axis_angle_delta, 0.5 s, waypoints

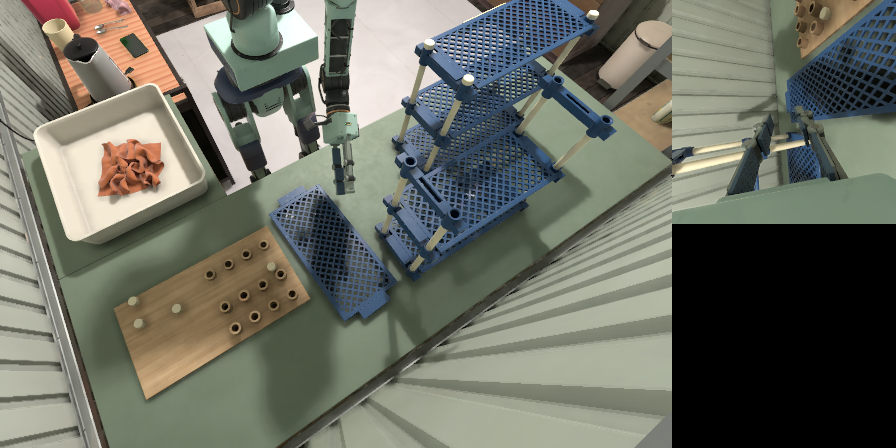R 518 -10 969, 80 -40 -45, -54 -17 -82, 40. Base. Camera 887 -284 1738, -34 23 -91, 53 84 1

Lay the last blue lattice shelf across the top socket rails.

position: -2.3 4.0 -10.8; rotation: 0.37 -0.49 -0.79 35.2
base: 0.0 0.0 0.0
